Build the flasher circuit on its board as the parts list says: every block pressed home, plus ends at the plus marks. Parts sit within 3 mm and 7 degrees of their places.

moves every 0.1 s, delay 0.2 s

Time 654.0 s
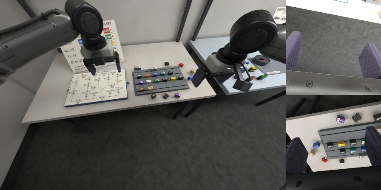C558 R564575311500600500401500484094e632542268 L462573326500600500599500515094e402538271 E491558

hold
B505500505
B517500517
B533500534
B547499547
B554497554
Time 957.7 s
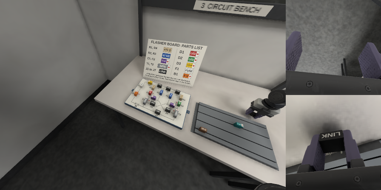C552 R671641320500600500575500434032e658562246 L359577265500600501542500591094e369551187 E475552

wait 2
R500501500
R500504501
R500505501
R500505501
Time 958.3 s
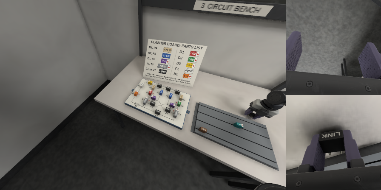C552 R671642320500600500575500434032e658562246 L359577265500600501542500591094e369551187 E475552

R500504500
hold
hold
R500500500500500500510
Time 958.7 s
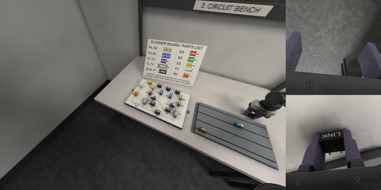C552 R671644320500600500575500434032e658563247 L359577265500600501542500591094e369551186 E475552

hold
hold
hold
hold
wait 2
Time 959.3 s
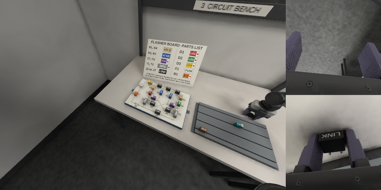C552 R671644320500600500575500434042e658563247 L359577265500600501542500591094e369551187 E475552

R500495500
R500488500
R500476500e501497491
R500465500500500500513e502497489
R500469499
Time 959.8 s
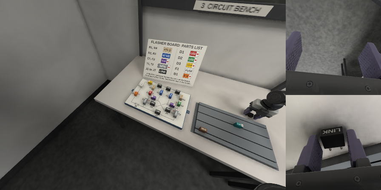C552 R671639320500600500575500434042e658562245 L359577265500600501542500591094e369551187 E475552

R500482499
R500500499
R500509500
R499510500
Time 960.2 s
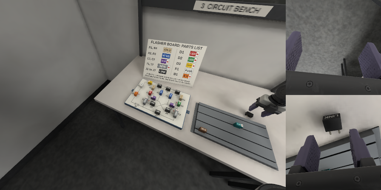C552 R671630320500600500575500434054e658561242 L359577265500600501542500591094e369551186 E475552

hold
hold
hold
R501505500500500500492
R501511500
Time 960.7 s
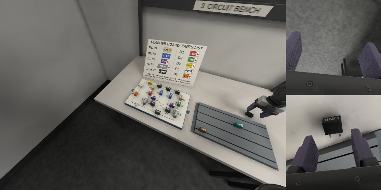C552 R671633320500600500575500434055e658561243 L359577265500600501542500591094e369551186 E475552

R501518500
R500521500
R500520500
R500515500
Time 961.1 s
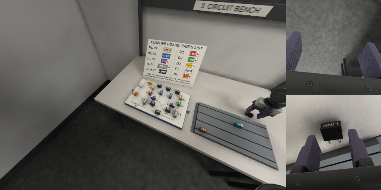C552 R671640320500600500575500434047e658563245 L359577265500600501542500591094e369551186 E475552

R501508500
R500503500500500499460
R500500500500500499460
R500500500500500500460
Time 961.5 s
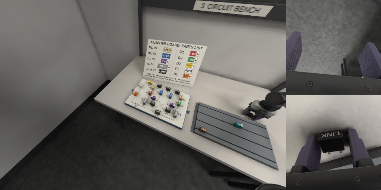C552 R672644320500600500575500434047e658564247 L359577265500600501542500591094e369551186 E475552

R500500500
hold
R500500500500500500463
R500500500
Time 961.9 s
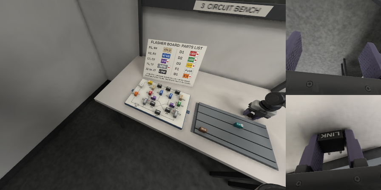C552 R672644320500600500575500434033e658564247 L359577265500600501542500591094e369551186 E475552

hold
R500499500
R499495499
R499488499
R499477499
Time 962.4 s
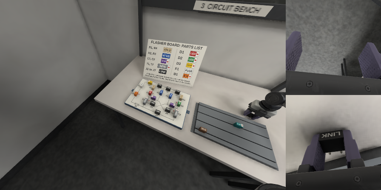C552 R671643320500600500575500434032e658563246 L359577265500600501542500591094e369551186 E475552

R500469500
R500473500
R500486501
R500509501
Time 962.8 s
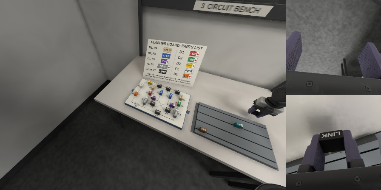C552 R671633319501600500575500434032e658561243 L359577265500600501542499591094e369551186 E475552

R500527501
R500528500
R500518500
R501508500
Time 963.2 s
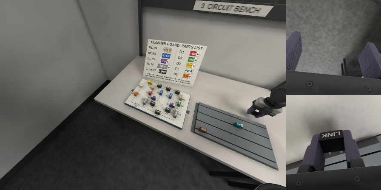C552 R671640320500600500575500434032e658562245 L359577265500600501542500591094e369551186 E475552

hold
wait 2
R500501500
R500503500
R500505501
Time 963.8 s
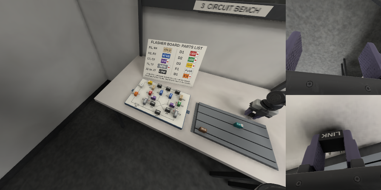C552 R671642320500600500575500434032e658563246 L359577265500600501542500591094e369551186 E475552

R500505501
R500504500
hold
hold
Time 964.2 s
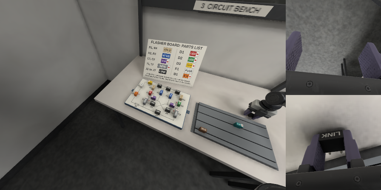C552 R671643320500600500575500434032e658563247 L359577265500600501542500591094e369551186 E475552

R500500500500500500510
hold
hold
hold
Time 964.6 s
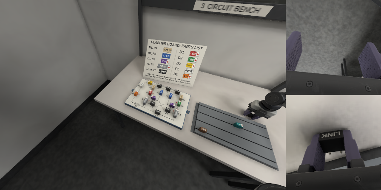C552 R671644320500600500575500434033e658563247 L359577265500600501542500591094e369551186 E475552

hold
R500495500
R499488500
R500476500e501497491
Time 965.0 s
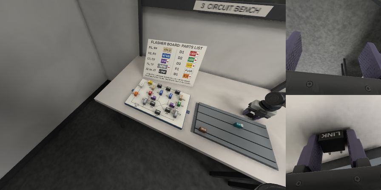C552 R671643320500600500575500434042e658563247 L359577265500600501542500591094e369551186 E475552

R500465500500500500513e501495487
R500469500e501496490
R500482499
R500499499
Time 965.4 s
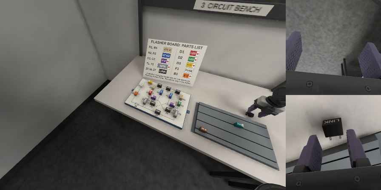C552 R671631320501600500575500434042e658561243 L359576265500600501542500591094e369551187 E475552

R500509500
R500510500
R500505500
hold
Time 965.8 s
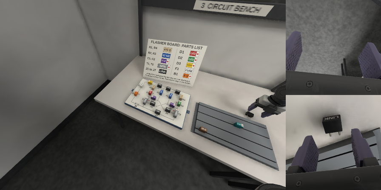C552 R671633320500600500575500434055e658561243 L359576265500600501542500591094e369551187 E475552

hold
R500505500500500500492
R500511500
R500518500
R500521500
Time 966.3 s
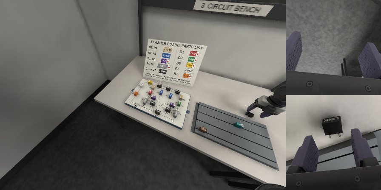C552 R671634320500600500575500434055e658562244 L359576265500600501542500591094e369551187 E475552

R500520500
R500515500
R501508499
R500502500500501500460
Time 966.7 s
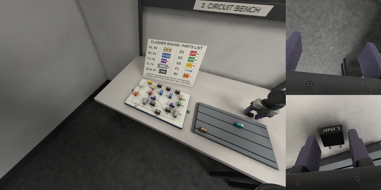C552 R671642320500600500575500434047e658563246 L359576265500600501542500591094e369551187 E475552

R500500500500501500460
R500500500500500500460
R500500500500499500460
R500500500500500500467
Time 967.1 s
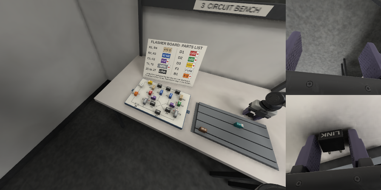C552 R671643320500600500574500433037e658563246 L359576265500600501542500591094e369551187 E475552

hold
R500499500
R500495500
R499488499
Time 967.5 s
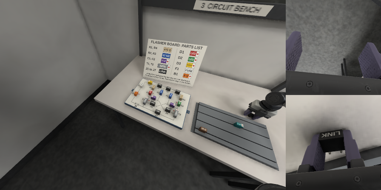C552 R671643320500600500575500433032e658563246 L359576265500600501542500591094e369551187 E475552

R499477499
R500469499
R500473501
R500486501500499500500
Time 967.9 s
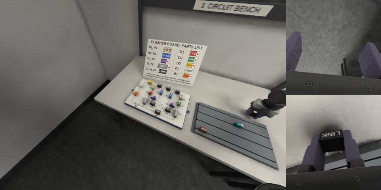C552 R671638319500600500575500433032e658562244 L359576265500600501542500591094e369551187 E475552

R500509501
R500526501
R500528500
R500518500
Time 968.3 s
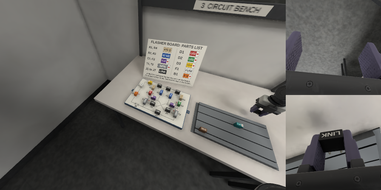C552 R671635320500600500575500434032e658561244 L359576265500600501542500591094e369551187 E475552

R501508500
hold
R500500500
hold
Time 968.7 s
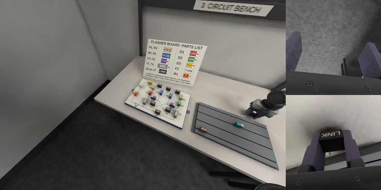C552 R671641320500600500575500434032e658562246 L359576265500600501542500591094e369551187 E475552

R500501500
R500502500
R500504501
R500505501
R500505500
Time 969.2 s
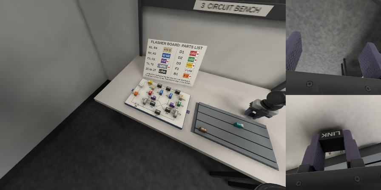C552 R671642320500600500575500434032e658562246 L359576265500600501542500591094e369551187 E475552

R500503500
hold
hold
R500500500500500500510
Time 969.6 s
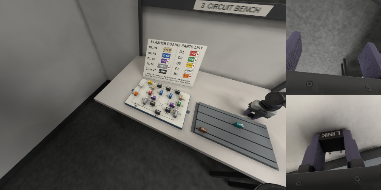C552 R671643320500600500575500434032e658563247 L359576265500600501542500591094e369551187 E475552

hold
hold
hold
hold
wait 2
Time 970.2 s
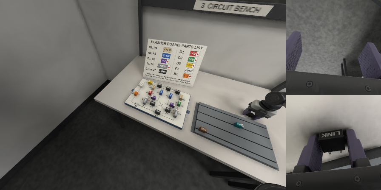C552 R671643320500600500575500434042e658563247 L359576265500600501542500591094e369551187 E475552

R500495500
R500489500
R500476500e501497491
R500464500500500500513e502497487
R500468499e501495489
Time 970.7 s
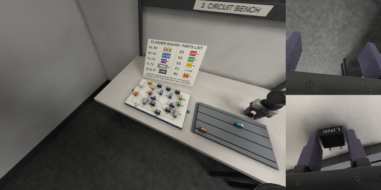C552 R671639320501600500575500434042e658562245 L359576265500600501542500591094e369551187 E475552

R500483499
R500500499
R500509500
R500510500
